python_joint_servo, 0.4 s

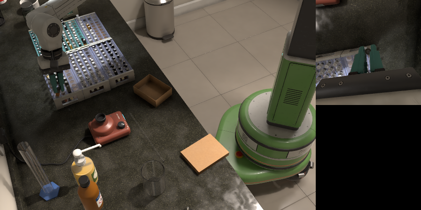R joints -28 76 -82 39 -97 70 -73, 727 572 116, -3 26 -96, 67 72 17, 13. Torso joints 559. Camera 61 1265 984, 26 -62 -74, -94 -33 -5
arm.servo_j([-0.492, 1.318, -1.439, 0.673, -1.690, 1.226, -1.282])
arm.gripper.move(0.013)
torso.move(0.559)

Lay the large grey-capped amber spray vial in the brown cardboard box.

arm.servo_j([-0.464, 1.376, -1.456, 0.840, -1.693, 1.295, -1.151])
arm.gripper.move(0.011)
